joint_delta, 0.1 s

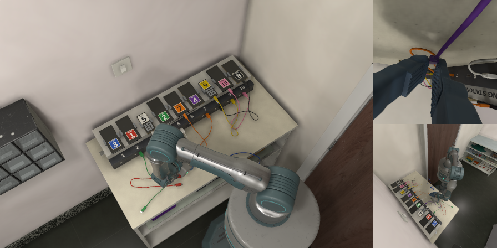R joints -36 74 104 108 -59 8, 468 64 841, 28 -81 -52, 96 24 14, 10. Torso joints 346. Base. Camera -120 429 2403, 42 -24 -88, -55 -84 -3

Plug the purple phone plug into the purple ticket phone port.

R500497502502499498497 B500500500
